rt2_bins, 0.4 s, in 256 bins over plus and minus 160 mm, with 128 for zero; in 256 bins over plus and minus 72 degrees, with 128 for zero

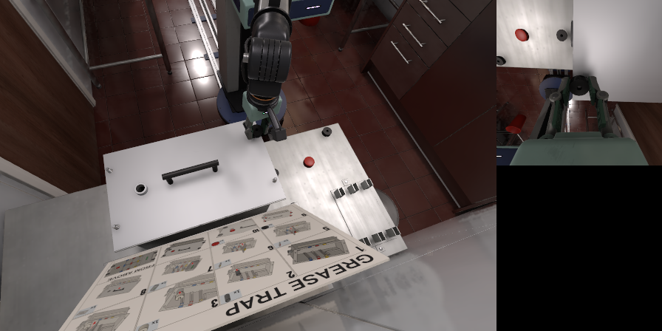R 611 -251 210, 0 -1 -100, 9 -100 1, 32. Camera 931 -418 767, -38 19 -91, 32 95 6

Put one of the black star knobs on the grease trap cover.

0 128 128 128 128 128 46 255
